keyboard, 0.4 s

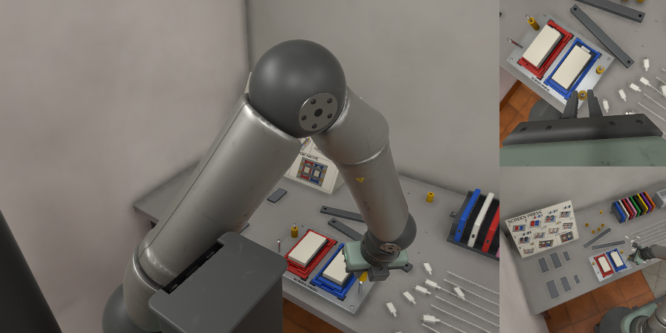R 208 668 595, -2 91 41, 100 0 4, 17. Camera 757, -3 55 84, 100 5 0

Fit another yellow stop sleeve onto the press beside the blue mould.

> f4 x4
